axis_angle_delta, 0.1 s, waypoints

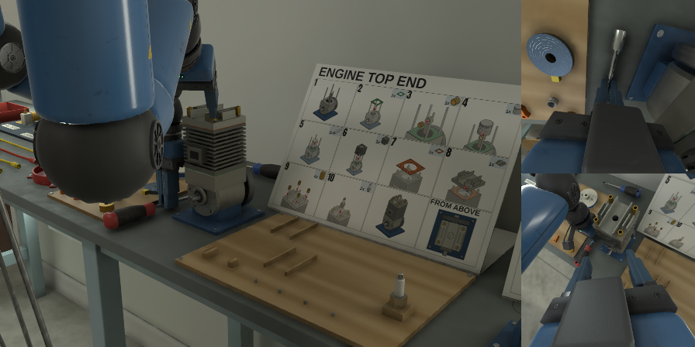R 447 72 224, 52 42 -74, 62 -78 -1, 65. L 517 218 10, -5 -5 -100, -3 -100 5, 6. Base. Camera -175 -603 415, 72 61 -31, 65 -76 0

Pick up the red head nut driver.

right position: 0.1 0.0 0.0; rotation: -0.21 0.51 -0.83 0.1
left position: 0.0 0.0 1.9; rotation: 0.21 -0.98 0.01 0.1; gripper: 0.0
base: 0.0 0.0 0.0
